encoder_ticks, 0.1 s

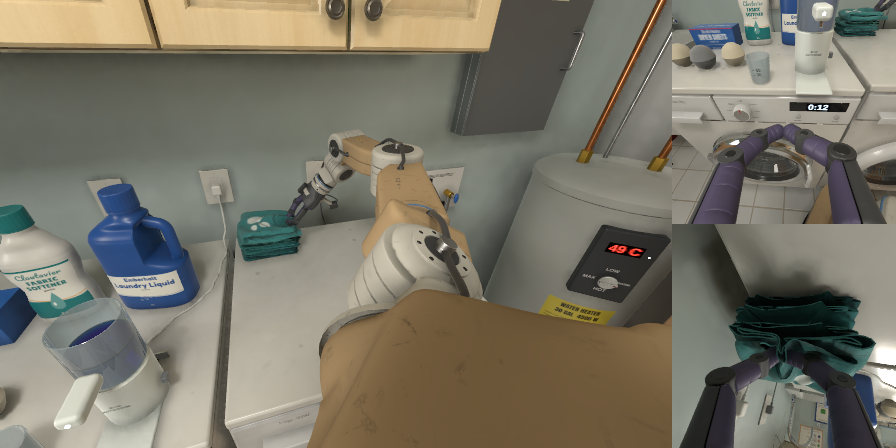R joints 115 88 -115 46 -59 32 -57, 373 -731 82, 66 9 -75, -34 92 -19, 2, tips 0 -11 145, 0 7 143. L joints 7 26 -28 138 -46 -43 142, 338 31 61, 54 -73 -41, -81 -59 0, 0, tips 0 7 145, 0 -7 146. Torso joints 458. Base. Head -75 32. Camera 47 -89 500, 23 -82 -52, -96 -27 0
3354,3051,743,2573,1378,2411,1396,2,0,-11,145,0,7,143,2130,2347,1732,3614,1520,1559,3661,0,0,7,145,0,-7,146,458,0,0,2048,1200,2406

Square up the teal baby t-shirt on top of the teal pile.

3364,3048,750,2567,1360,2403,1386,1,0,2,139,0,-7,136,2129,2347,1732,3614,1520,1559,3661,0,0,4,144,0,-3,145,458,0,0,2048,1200,2406
